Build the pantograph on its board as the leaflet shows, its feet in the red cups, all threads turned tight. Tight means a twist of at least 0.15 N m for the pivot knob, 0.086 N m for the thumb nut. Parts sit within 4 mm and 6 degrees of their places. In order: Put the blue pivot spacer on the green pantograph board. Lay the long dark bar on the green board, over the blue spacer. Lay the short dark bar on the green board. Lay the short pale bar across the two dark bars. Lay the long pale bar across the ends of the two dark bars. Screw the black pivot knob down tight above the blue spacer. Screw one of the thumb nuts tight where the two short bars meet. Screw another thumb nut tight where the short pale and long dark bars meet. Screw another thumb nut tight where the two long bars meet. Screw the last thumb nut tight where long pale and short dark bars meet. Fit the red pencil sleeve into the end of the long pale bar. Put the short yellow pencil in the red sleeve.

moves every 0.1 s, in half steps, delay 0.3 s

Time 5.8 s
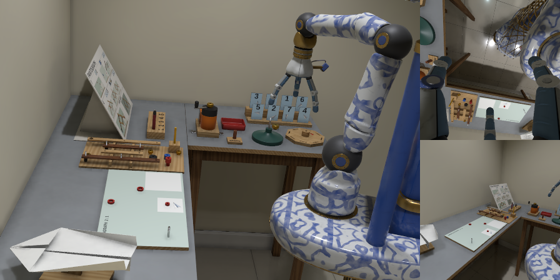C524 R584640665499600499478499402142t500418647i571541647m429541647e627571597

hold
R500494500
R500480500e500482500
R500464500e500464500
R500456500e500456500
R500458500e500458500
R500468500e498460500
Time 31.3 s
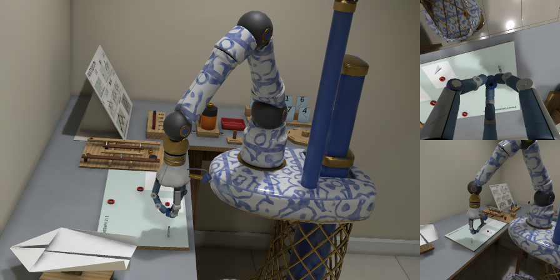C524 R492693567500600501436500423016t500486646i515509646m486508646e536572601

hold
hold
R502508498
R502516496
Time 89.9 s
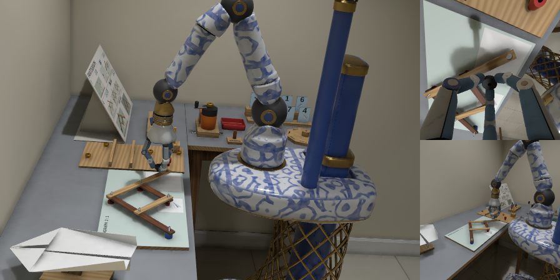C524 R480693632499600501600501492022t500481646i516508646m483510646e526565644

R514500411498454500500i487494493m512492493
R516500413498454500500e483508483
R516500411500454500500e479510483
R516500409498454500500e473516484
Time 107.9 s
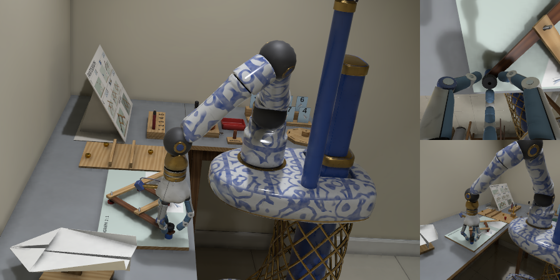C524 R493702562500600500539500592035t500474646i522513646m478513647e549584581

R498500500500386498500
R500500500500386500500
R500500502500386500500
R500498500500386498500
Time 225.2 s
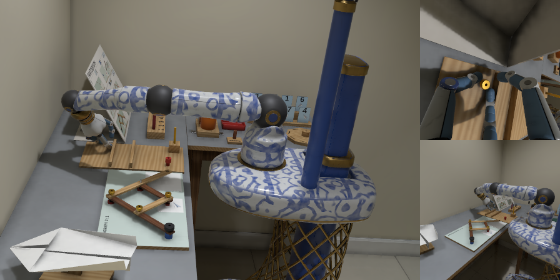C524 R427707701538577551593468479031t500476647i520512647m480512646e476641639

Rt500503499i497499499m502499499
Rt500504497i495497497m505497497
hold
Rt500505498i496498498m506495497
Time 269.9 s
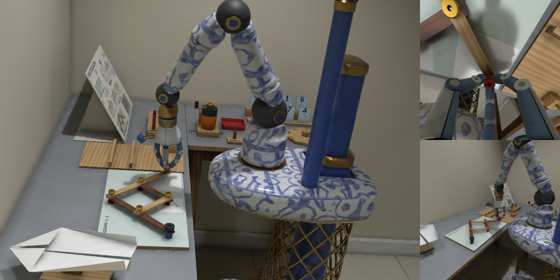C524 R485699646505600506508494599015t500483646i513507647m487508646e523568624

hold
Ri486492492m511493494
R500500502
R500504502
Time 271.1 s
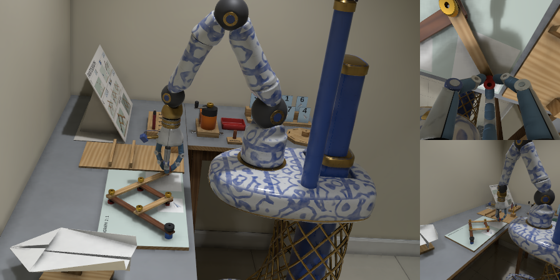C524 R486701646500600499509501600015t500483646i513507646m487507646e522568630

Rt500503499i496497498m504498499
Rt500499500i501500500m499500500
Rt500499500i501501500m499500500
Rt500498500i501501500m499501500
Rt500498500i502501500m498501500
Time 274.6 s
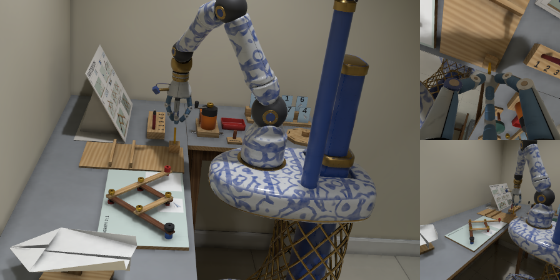C524 R489680703500600500509500600019t500482646i515509646m485508646e522568649

R496522498
R496532498
R498538498
R500540498
R500538498
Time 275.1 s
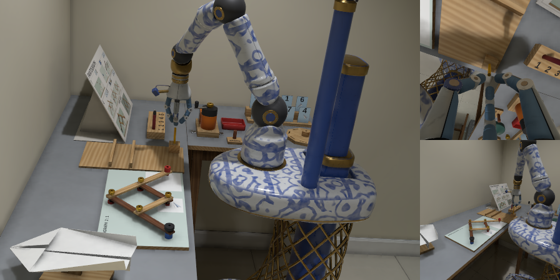C524 R489683703500600500509500600019t500482646i515509646m485508646e521568650

R500530500
R500524500
R502514500
hold
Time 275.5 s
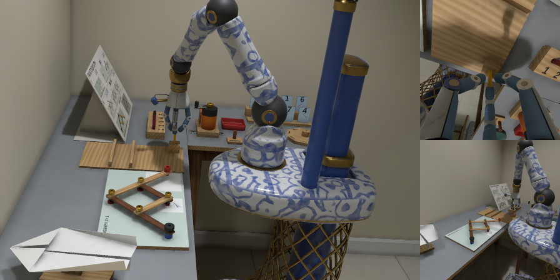C524 R488691703500600500509500600019t500482646i515509646m485508646e516572652

hold
Rt500502500i498499500m502499500
Rt500504500i496498500m503498500
Rt500504500m504498500
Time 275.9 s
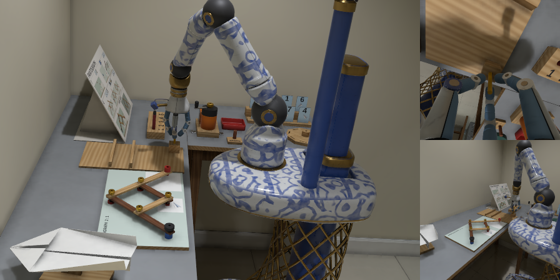C524 R489694703500600500509500600019t500482646i515509646m485508646e514573653

Rt500504500i496497500m504498500
Rt500504500i496497500m504498500
Rt500504500i496497500m504498500
Rt500504500i496498500m504498500
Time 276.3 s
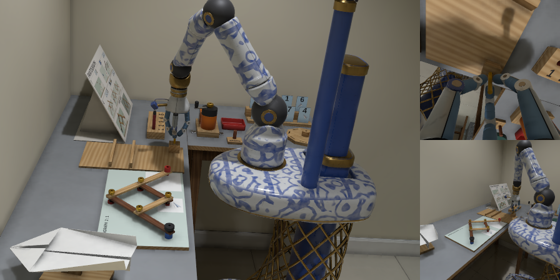C524 R489694703500600500509500600012t500486646i512507646m488507646e514573653

Rt500501500i499499500m501500500
Rt500503498i495497497m505497497
Rt500506496i491495494m509495494
R500498500t500508495i489494492m511494493
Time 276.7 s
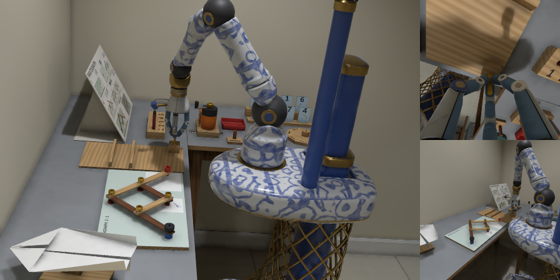C524 R489694703500600500509500600005t500490647i509505647m491505647e514573653

R500488500i490494494m510494494
R500476500
R500460500
R500448502i490495494
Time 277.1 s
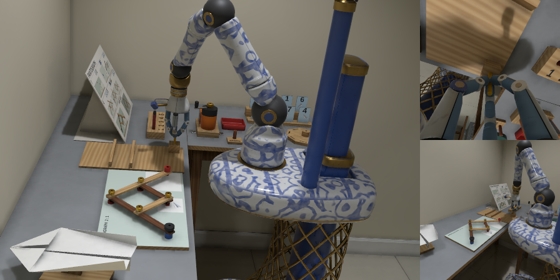C524 R489694703500600500509500600003t500491646i508504646m492505646e514573653

R500454500
R500468500
R498480500
R500490500
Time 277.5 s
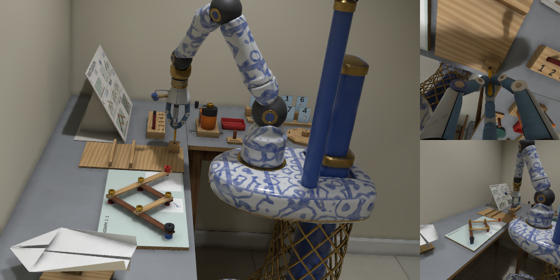C524 R489685703499600500509500600003t500491646i508504646m492505646e519570651

R500496500
hold
hold
R500490494
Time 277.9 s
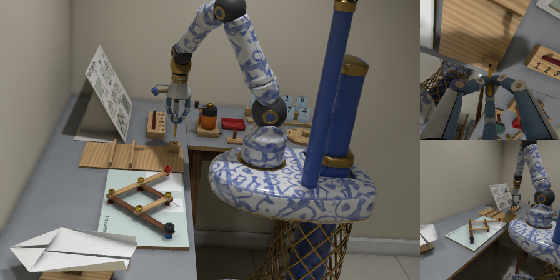C524 R489681703499600500509500600003t500491646i508504646m492505646e522568649

R499480484
R497480456
R497488430
R496494410498500502500
R495496401
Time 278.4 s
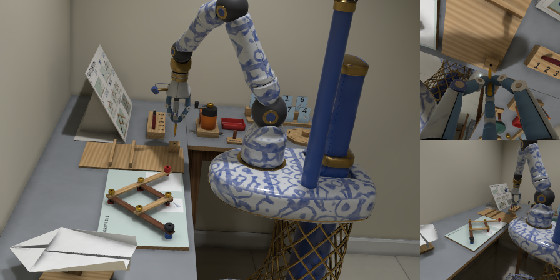C524 R488679701499600500509500600003t500491646i508504646m492505646e524567648

R495498401
R495500399
R495500399498500502500
R495500399
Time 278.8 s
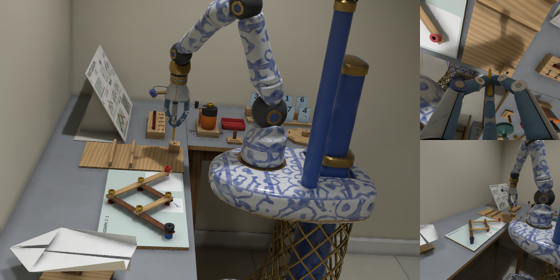C524 R488678683499600499509501600003t500491646i508504646m492505646e533562642

R495500405
R496500416
R496502436
R499504460
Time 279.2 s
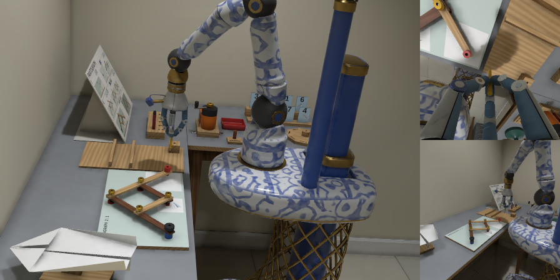C524 R487678662498600499509501600003t500491646i508504646m492505646e542560639

R499506480
R501506492
hold
R500500500500500502500
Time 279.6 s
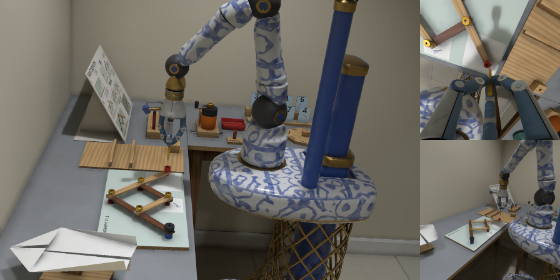C524 R486678647498600499509501600003t500491646i508504646m492505646e544559637

hold
hold
R498512498
R498524498498500500500
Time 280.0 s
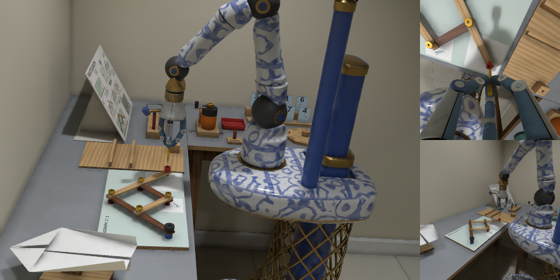C524 R486679646498600499509501600003t500491646i508504646m492505646e544560637

R498528498
R500526500
R502522500
R502520500
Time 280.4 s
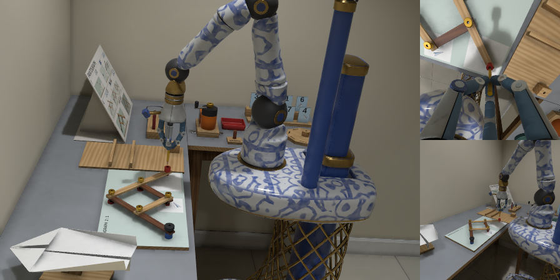C524 R486682646498600498509502600003t500491646i508504646m492505646e541560635

R500526500
R500534502
R500532502
R500524500
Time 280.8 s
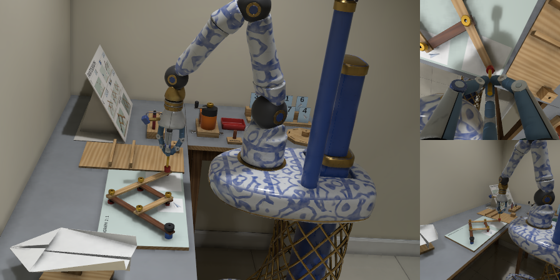C524 R486687646498600498509502600003t500491646i508504646m492505646e537562633

R500512500
hold
hold
Rt500507497m509493494
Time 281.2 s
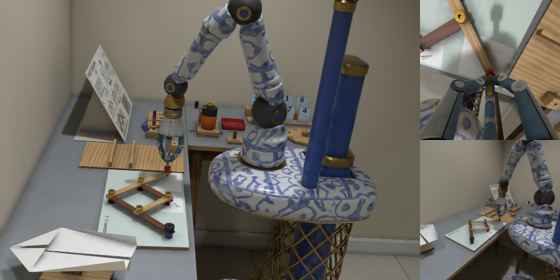C524 R486693646498600498509502600003t500491646i508504646m492505646e530564631

Rt500505498i493496496m507495496
Rt500502499i497499499m502498499
Rt500500499i501500500m500501500
Rt500499500i501501500m499501500
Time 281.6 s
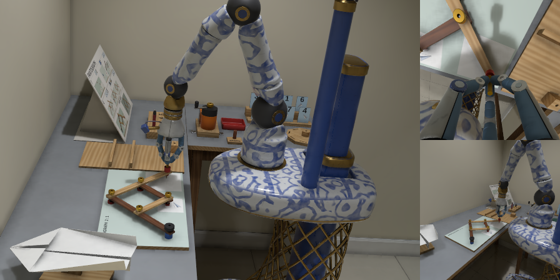C524 R486694646497600498509502600003t500490646i508504646m492505646e530564631

Rt500498500i502501500m499501500
Rt500498500m498501500
Rt500494500i505503500m495503500
Rt500493500i506504500m494504500
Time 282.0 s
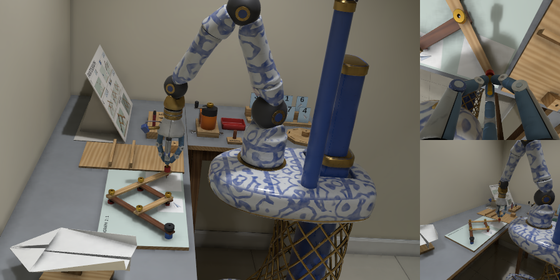C524 R486694646497600498509502600006t500489646i510505646m490505646e530564631

Rm495503500
Ri504502500
R500498500i502501500m498501500
R500488500
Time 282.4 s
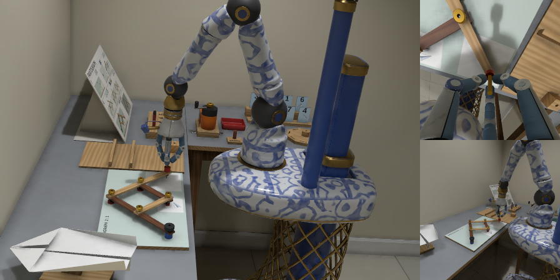C524 R486694646497600498509502600016t500483646i514508646m486508646e530564631

R500476500
R500462500
R500450498t500496500i503502500m497502500
R500440500t500490500i508505500m492505500
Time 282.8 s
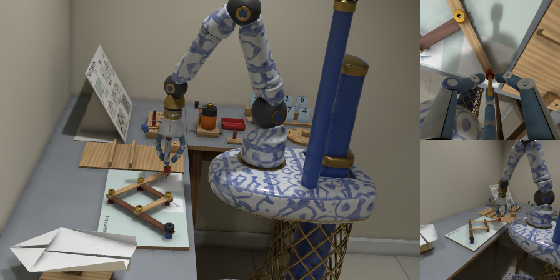C524 R486693646497600498509502600023t500481646i517510646m483510646e531564631

R498432500502500498500t500490500i508505500m492505500
R498428500502502496500
R500428500502502496500
R500444500502500496500
